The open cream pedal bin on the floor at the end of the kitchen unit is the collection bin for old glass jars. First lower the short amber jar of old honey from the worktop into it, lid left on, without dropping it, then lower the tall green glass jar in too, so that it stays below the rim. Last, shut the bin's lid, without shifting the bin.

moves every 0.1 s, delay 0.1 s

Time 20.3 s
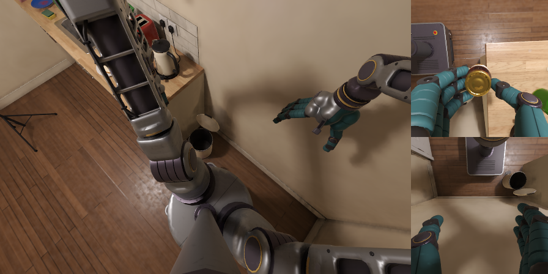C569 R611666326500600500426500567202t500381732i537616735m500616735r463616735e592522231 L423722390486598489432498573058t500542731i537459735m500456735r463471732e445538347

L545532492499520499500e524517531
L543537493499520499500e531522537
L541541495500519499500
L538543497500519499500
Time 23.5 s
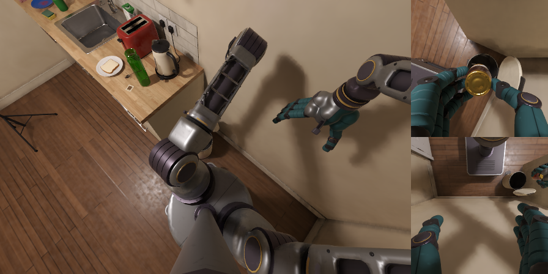C569 R611666326500600500426500567202t500381732i537616735m500616735r463616735e591522231 L483799389484598506533500594058t500542731i537459735m500456735r463471732e540610380

R500514498e500517503 L500513499e500515500
R500519498e501521503 L501517499e500520500
R500524498e502524505 L501522498e501525500
R500528498e503525506 L500525499e502529500
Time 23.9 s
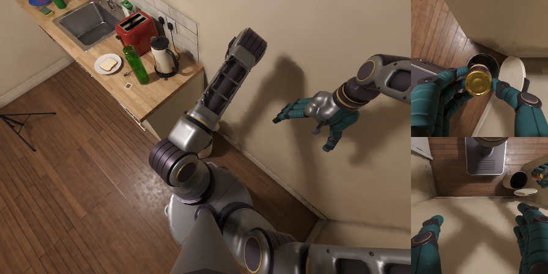C569 R611666326500600500426500567202t500381732i537616735m500616735r463616735e591521231 L483799389484598506533500594058t500542731i537459735m500456735r463471732e540609380

R500525498e502524505 L500523499e502527500
R500521499e501523503 L500520499e501523500
R500519498e501523502 L500518499e501521499
R500521498e501523503 L500519499e501522499
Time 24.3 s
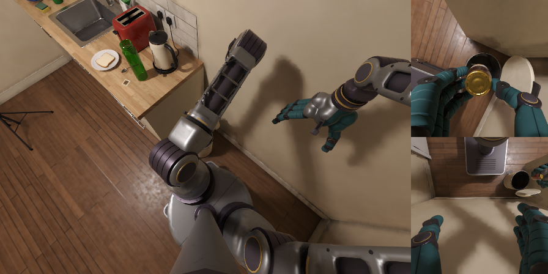C569 R611667326500600500426500567202t500381732i537616735m500616735r463616735e591521232 L483801389484598506533500594058t500542731i537459735m500456735r463471732e540611380

R500520498e501523503 L500518499e500521500
R500520499e501523503 L500518499e500521500
R500521499e501523503 L500519499e501522500
R500521498e501523503 L500518499e500521500
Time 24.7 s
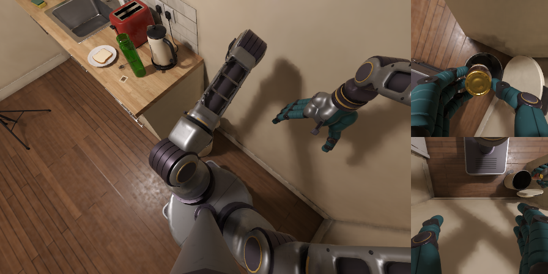C569 R611667326500600500426500567202t500381732i537616735m500616735r463616735e591521232 L483801390484598506533500594058t500542731i537459735m500456735r463471732e540611380

R500520498e501523502 L500518499e500521499
R500520498e501523502 L500519499e501522499
R500521498e501524503 L500519498e500522500
R500521499e501524503 L500519499e500522499
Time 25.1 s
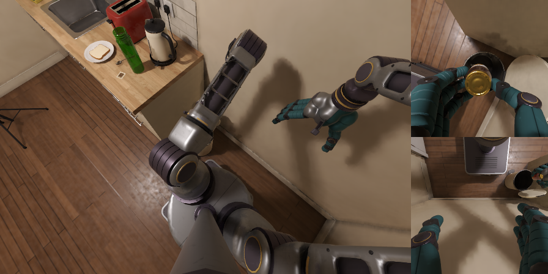C569 R611667326500600500426500567202t500381732i537616735m500616735r463616735e591521232 L483801390484598506533500594058t500542731i537459735m500456735r463471732e540611380

R500521499e501524503 L500519499e501522499
R500521498e501524503 L500520499e500523500
R500520498e501523502 L500518499e500520500
R500516498e500522500 L500513499e499516499
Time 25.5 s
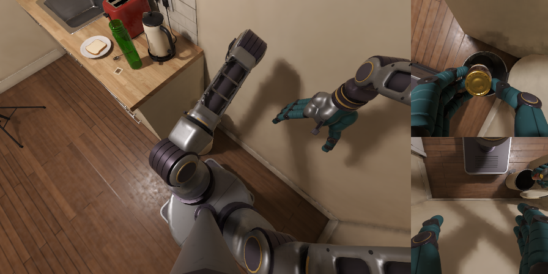C569 R611667326500600500426500567202t500381732i537616735m500616735r463616735e591521232 L483801389484598506533500594058t500542731i537459735m500456735r463471732e540611380

R500509498e500517500 L501507499e499510499
R500503498 Le500505499
hold
hold
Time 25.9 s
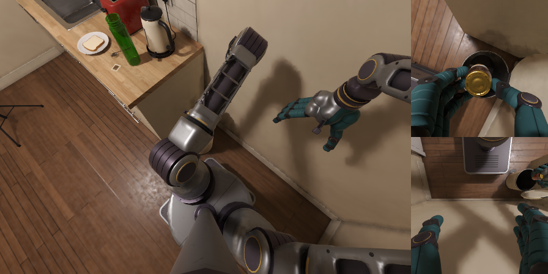C569 R611665326500600500426500567202t500381732i537616735m500616735r463616735e591522231 L483799389484598506533500594058t500542731i537459735m500456735r463471732e540610380

hold
hold
Lm500519495
L500504501
L502517504
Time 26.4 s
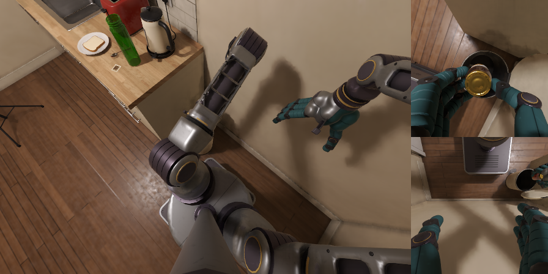C569 R611666326500600500426500567202t500381732i537616735m500616735r463616735e591522231 L483799390484598506533500594058t500542731i537459735m500456735r463471732e540610380

L504532507
L505541510
L504545510
L504547508
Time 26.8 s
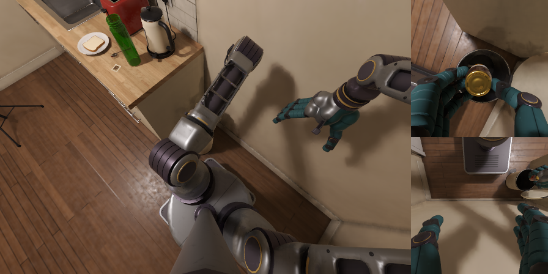C569 R611666326500600500426500567202t500381732i537616735m500616735r463616735e591522231 L484811392483598505533501594058t500542731i537459735m500456735r463471732e539621382

L502547505
L501546502
L501546500
L501546499
